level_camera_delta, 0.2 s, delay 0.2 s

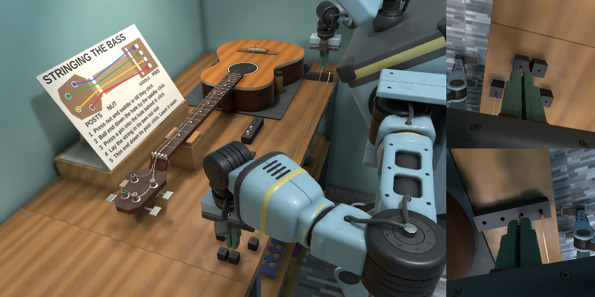R 359 613 1381, 2 100 5, 92 0 -40, 3. L -25 616 510, -2 100 -1, -91 -1 40, 2. Base. Camera 676, -4 59 81, 100 8 0

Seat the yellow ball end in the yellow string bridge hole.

R496427502499500500497 L497424502501500499498
